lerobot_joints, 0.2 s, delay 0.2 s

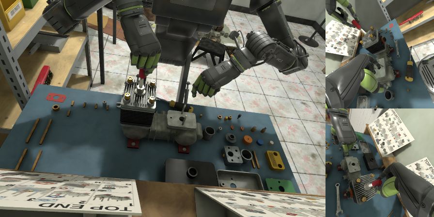R joints 50 39 -30 124 64 -98 17, 431 -146 295, -1 -2 -100, 76 65 -3, 7, tips 15 31 124, 16 60 125, 7 45 63, -10 43 56, -22 42 51. L joints 40 40 -46 124 67 -77 -8, 371 73 182, 0 0 -100, -31 95 0, 39, tips 15 -10 124, 15 -84 125, 7 -43 74, -10 -40 66, -21 -39 60. Torso joints 454. Base. Camera 892 -154 662, -66 13 -74, -1 98 18
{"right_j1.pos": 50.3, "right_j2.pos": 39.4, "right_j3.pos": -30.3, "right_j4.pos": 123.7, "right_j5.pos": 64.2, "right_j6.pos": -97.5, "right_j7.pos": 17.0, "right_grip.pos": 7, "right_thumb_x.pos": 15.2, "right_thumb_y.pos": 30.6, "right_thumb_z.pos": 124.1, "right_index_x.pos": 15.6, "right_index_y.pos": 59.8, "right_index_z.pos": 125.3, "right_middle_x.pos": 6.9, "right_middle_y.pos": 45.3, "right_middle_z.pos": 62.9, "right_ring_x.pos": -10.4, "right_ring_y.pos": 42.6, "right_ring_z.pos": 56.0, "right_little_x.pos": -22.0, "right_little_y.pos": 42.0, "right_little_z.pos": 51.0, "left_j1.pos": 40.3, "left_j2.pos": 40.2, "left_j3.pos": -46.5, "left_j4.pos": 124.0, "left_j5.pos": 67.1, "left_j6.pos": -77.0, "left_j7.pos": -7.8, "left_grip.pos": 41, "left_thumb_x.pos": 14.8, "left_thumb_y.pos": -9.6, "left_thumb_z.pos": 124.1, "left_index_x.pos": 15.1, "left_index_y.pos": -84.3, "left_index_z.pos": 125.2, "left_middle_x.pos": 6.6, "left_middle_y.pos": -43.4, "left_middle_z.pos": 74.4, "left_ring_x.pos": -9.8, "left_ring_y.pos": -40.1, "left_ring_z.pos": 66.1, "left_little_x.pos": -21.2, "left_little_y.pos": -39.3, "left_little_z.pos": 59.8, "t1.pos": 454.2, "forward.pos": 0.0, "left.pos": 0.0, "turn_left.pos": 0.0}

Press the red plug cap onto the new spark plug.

{"right_j1.pos": 47.7, "right_j2.pos": 40.0, "right_j3.pos": -30.9, "right_j4.pos": 124.3, "right_j5.pos": 62.4, "right_j6.pos": -95.5, "right_j7.pos": 16.4, "right_grip.pos": 0, "right_thumb_x.pos": 17.1, "right_thumb_y.pos": 50.1, "right_thumb_z.pos": 117.8, "right_index_x.pos": 18.7, "right_index_y.pos": 41.4, "right_index_z.pos": 118.4, "right_middle_x.pos": 6.9, "right_middle_y.pos": 45.5, "right_middle_z.pos": 63.0, "right_ring_x.pos": -10.6, "right_ring_y.pos": 42.8, "right_ring_z.pos": 55.6, "right_little_x.pos": -21.6, "right_little_y.pos": 42.1, "right_little_z.pos": 51.2, "left_j1.pos": 40.3, "left_j2.pos": 40.2, "left_j3.pos": -46.5, "left_j4.pos": 124.0, "left_j5.pos": 67.1, "left_j6.pos": -77.0, "left_j7.pos": -7.8, "left_grip.pos": 41, "left_thumb_x.pos": 14.8, "left_thumb_y.pos": -8.8, "left_thumb_z.pos": 124.8, "left_index_x.pos": 15.2, "left_index_y.pos": -84.5, "left_index_z.pos": 125.2, "left_middle_x.pos": 6.6, "left_middle_y.pos": -43.3, "left_middle_z.pos": 73.6, "left_ring_x.pos": -9.9, "left_ring_y.pos": -40.1, "left_ring_z.pos": 65.2, "left_little_x.pos": -21.1, "left_little_y.pos": -39.3, "left_little_z.pos": 59.8, "t1.pos": 454.2, "forward.pos": -0.1, "left.pos": -0.1, "turn_left.pos": 0.0}
